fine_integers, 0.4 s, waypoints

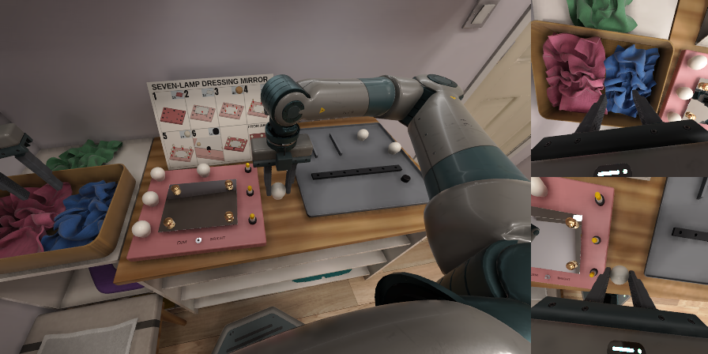R 439 -169 122, 0 -1 -100, -20 -98 1, 42. L 611 412 156, 0 0 -100, 12 -99 0, 60. Base. Head -19 49. Camera 129 -25 568, 62 -21 -76, -33 -95 0
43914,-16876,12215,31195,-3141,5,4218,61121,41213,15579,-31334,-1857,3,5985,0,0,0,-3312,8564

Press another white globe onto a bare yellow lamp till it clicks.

41996,-8998,10654,31271,-3130,-35,3222,61111,41287,15534,-31348,-1857,7,5985,1,5,0,-3305,8564
